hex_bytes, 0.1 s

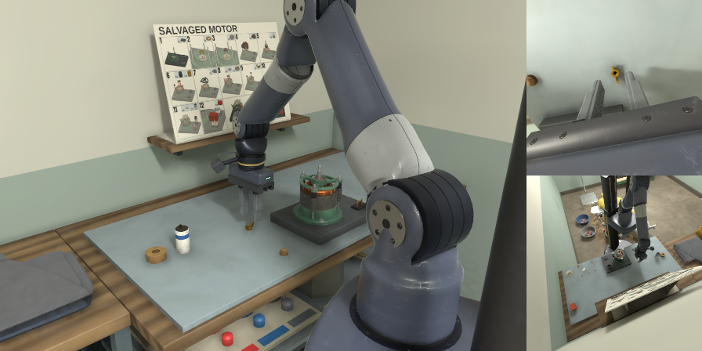R -32 458 960, -1 100 -1, -71 -1 71, 33. Base. Camera 514, 0 35 94, 100 0 0

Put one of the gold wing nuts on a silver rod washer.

8058048658018007E4B3C800800800
